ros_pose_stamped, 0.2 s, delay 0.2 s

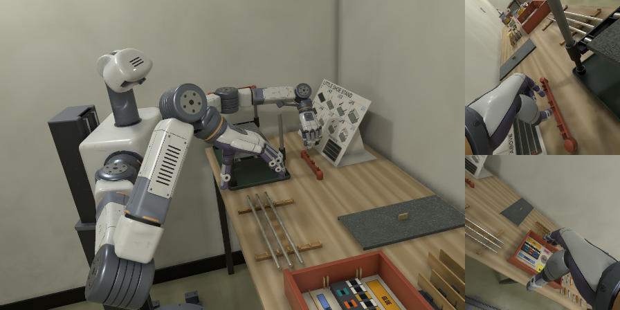R 411 -325 1184, 5 3 -100, 95 29 6, 96, tips 15 -12 123, 21 106 124, 4 106 125, -13 107 122, -28 104 102. L 619 436 898, 0 0 -100, -19 98 0, 19, tips 15 -23 124, 15 -70 126, 7 -43 74, -10 -40 66, -21 -39 59. Base. Camera 453 -1037 1572, -9 90 -42, 99 5 -11
right_pose: {position: {x: 0.4114, y: -0.3248, z: 1.1837}, orientation: {x: 0.594, y: 0.804, z: 0.029, w: 0.013}}
right_gripper: {position: 0.0960}
right_thumb: {thumb_x: 0.0150, thumb_y: -0.0121, thumb_z: 0.1231}
right_index: {index_x: 0.0211, index_y: 0.1056, index_z: 0.1242}
right_middle: {middle_x: 0.0040, middle_y: 0.1063, middle_z: 0.1253}
right_ring: {ring_x: -0.0125, ring_y: 0.1067, ring_z: 0.1216}
right_little: {little_x: -0.0281, little_y: 0.1044, little_z: 0.1022}
left_pose: {position: {x: 0.6187, y: 0.4360, z: 0.8977}, orientation: {x: 0.095, y: -0.995, z: 0.002, w: 0.002}}
left_gripper: {position: 0.0189}
left_thumb: {thumb_x: 0.0148, thumb_y: -0.0229, thumb_z: 0.1244}
left_index: {index_x: 0.0153, index_y: -0.0703, index_z: 0.1256}
left_middle: {middle_x: 0.0067, middle_y: -0.0433, middle_z: 0.0742}
left_ring: {ring_x: -0.0099, ring_y: -0.0399, ring_z: 0.0656}
left_little: {little_x: -0.0213, little_y: -0.0389, little_z: 0.0594}
base: {forward: 0.0000, left: 0.0000, turn_left: 0.000}

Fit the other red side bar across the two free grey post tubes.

right_pose: {position: {x: 0.4108, y: -0.3247, z: 1.1838}, orientation: {x: 0.594, y: 0.804, z: 0.029, w: 0.012}}
left_pose: {position: {x: 0.6353, y: 0.4232, z: 0.8695}, orientation: {x: 0.097, y: -0.995, z: 0.000, w: -0.001}}
left_gripper: {position: 0.0188}
left_thumb: {thumb_x: 0.0149, thumb_y: -0.0229, thumb_z: 0.1244}
left_index: {index_x: 0.0152, index_y: -0.0710, index_z: 0.1256}
left_middle: {middle_x: 0.0066, middle_y: -0.0433, middle_z: 0.0743}
left_ring: {ring_x: -0.0099, ring_y: -0.0400, ring_z: 0.0651}
left_little: {little_x: -0.0211, little_y: -0.0390, little_z: 0.0586}
base: {forward: 0.0000, left: -0.0002, turn_left: 0.000}
